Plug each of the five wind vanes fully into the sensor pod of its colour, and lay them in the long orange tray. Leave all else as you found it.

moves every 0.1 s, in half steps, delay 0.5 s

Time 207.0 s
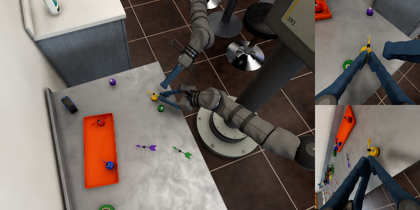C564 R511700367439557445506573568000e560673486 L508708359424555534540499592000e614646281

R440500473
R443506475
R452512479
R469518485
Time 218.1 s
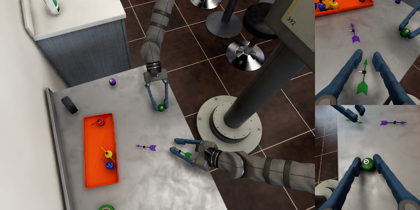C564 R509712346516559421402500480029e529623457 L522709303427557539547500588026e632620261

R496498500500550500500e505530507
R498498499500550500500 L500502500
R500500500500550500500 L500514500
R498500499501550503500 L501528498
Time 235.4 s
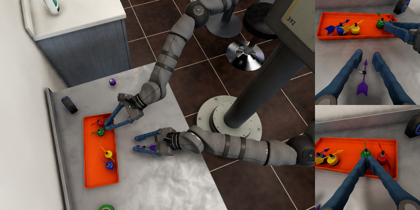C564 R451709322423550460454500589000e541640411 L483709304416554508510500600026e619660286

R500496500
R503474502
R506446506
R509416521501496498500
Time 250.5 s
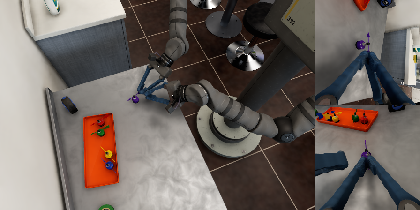C564 R484708364437555446435500576000e535637475 L493700357420554526469426560000e621681311

L477502503
L456502505
L432502507
L422504508
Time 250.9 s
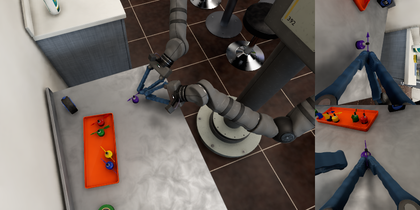C564 R484709364437555445435500576000e535638475 L493700357420554526469426560000e621681311

L424508508
L436512507
L458518506
L476522502
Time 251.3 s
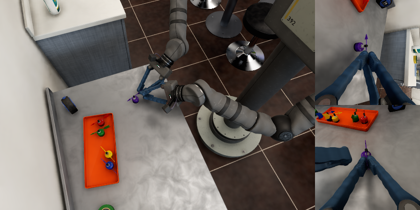C564 R484709364437555445435500576000e535638475 L489700357420554526469426560000e619680312

R502506501 L491524500
R502508501 L498520499
L501518498
R500508500 L503520499
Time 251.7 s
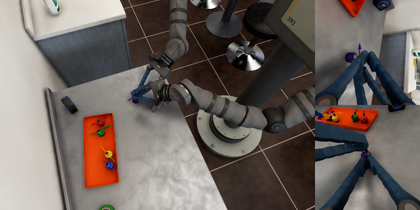C564 R484709364437555445435500576000e535638475 L477702359421555527469426560000e609673317

R500508500 L504524498
R500508500 L504526498
R500504500
L504516498
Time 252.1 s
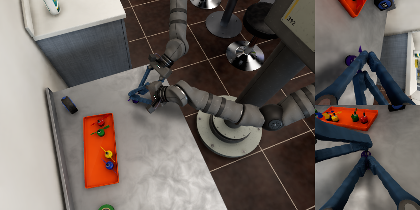C564 R484709364437555445435500576000e535638475 L475704359420554527469426560000e607671319

L501502498
R500498500 L504486498
R499490502 L517466494
R500478500 L532446488e521514475
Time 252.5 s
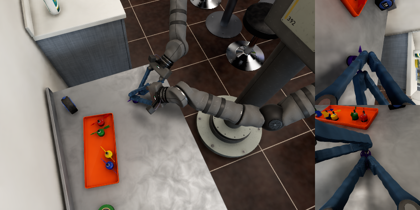C564 R484711364437555446435500576000e535639475 L475706359420554527470425559000e607672319

R497468494 L548440484
R494466487 L552446481
R491474488 L540462486
L523480492
hold
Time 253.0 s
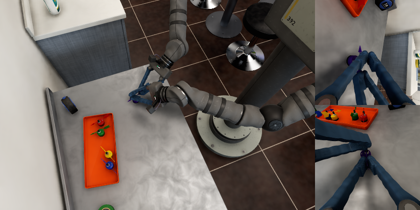C564 R484710364437555446435501576000e535639475 L476704359420554526469426560000e608672318

hold
hold
hold
L506474497500500500522
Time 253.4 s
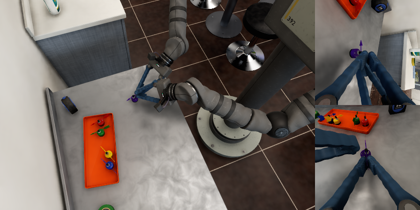C564 R484705363437555446435501576000e534636474 L483695356420554526469426560000e613675313

R499496497 L516448493
R494480490 L532418479493500501500
R488462477500502500500 L549410463486500501500
R475448456 L567418439477502503500
R462444433500504500500 L582436420473502503500e547494425
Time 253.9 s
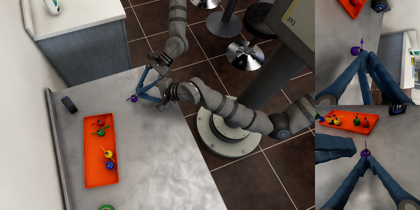C564 R483705363437555446435500576000e534635474 L484694356420554526469426560000e614675312

R451446412499506502500 L592456403470502504500e564498417
R444456399499506502500 L596472396468502505500e575500414
R439468394501506503500 L598484392468504505500e584496412
R436478390501506503500 L599492391466504504500
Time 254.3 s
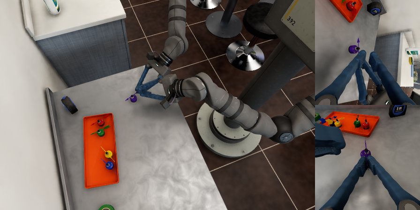C564 R482702361437555446435501576000e534634473 L489683353420555524469428562020e614673307

R437492388499506502500 L597494390466504504500
R437502388499506502500 L597496390469502503500
R438518391499506502500 L597498390469502503500e611478423
R442534396499506502500 L598498388469502503500e618474427
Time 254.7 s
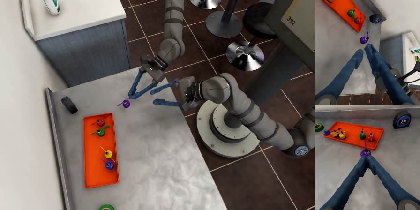C564 R475694349435555447437501578000e530630461 L503674339419556516472438573022e624673294

R451550412499506502500 L597500390468502505500e624466432
R462564433499506502500 L597498390468502505500e629456435
R477570459 L597500390468504505500e635448441
R489566480 L597498390468504505500
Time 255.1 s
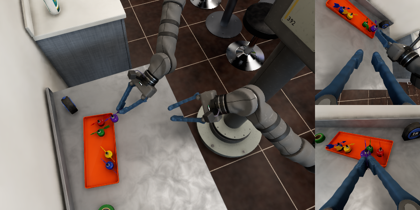C564 R465692330433555449440500580000e530629440 L519673321417556507474452584022e639671280

R495554493 L596500391469502503500
R498542499 L595498393469502503500
R500526500 L589500401470502504500
R500516500500502500513 L579500409473502503500
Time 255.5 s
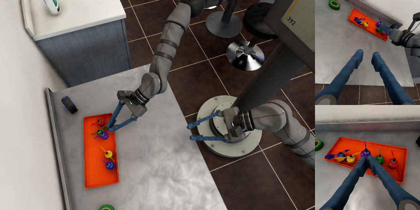C564 R456698315432554451442500581000e538635416 L535673303416554497476467591022e659666269

R500508500 L566500425477502503500
L552498440483502502500
L534498464488502500500
L517500482
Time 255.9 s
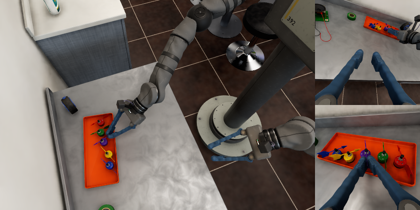C564 R455708312431554452443500582000e544641407 L551673285415551489478484596022e682655261

L506500494497500501500
hold
hold
R500496500
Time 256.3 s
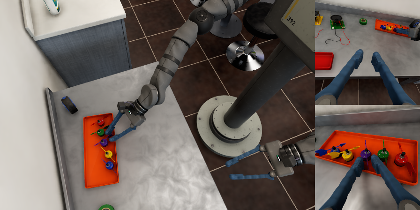C564 R455710312431554452443500582019e545643406 L563672271414548483479497598022e699640258

R502478501
R504456505
R513430510
R523414516500498500531
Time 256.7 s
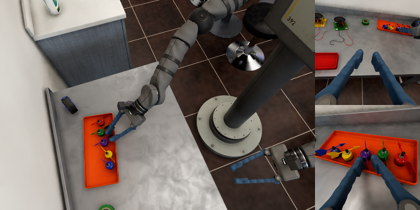C564 R455710312431554452443500582019e545643406 L565672269414547482480500598022e702636258

R537418523e451440578
R547432531
R550452533
R547468531
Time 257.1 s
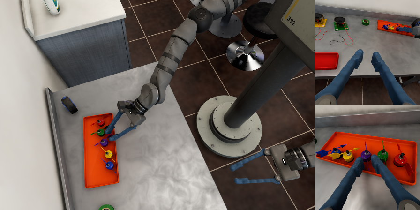C564 R455707312430554452444500583019e544641408 L565672269414547482480500598022e702636258

R531480522
hold
hold
hold
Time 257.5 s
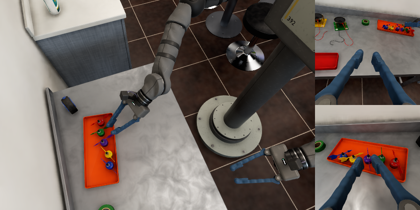C564 R460694316431553452443500582026e536632420 L565672269414547482480500598022e702636258

hold
hold
hold
hold
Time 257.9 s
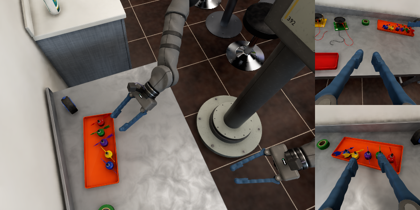C564 R466690320431553452443500582050e533629428 L565672269414547482480500598022e702636258

hold
hold
hold
hold
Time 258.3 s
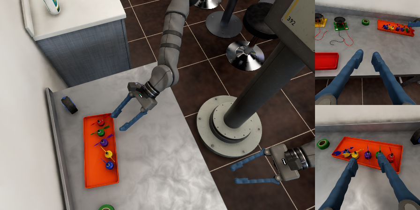C564 R466690320431554452443500582050e532629428 L565672269414547482479500598022e702636258

hold
hold
hold
hold
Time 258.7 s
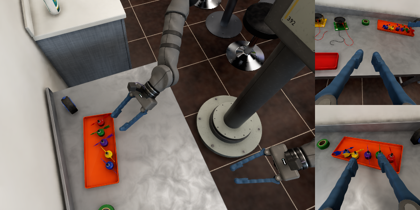C564 R466690320431554452443500582050e532629428 L565672269414547482479500598022e702636258

done
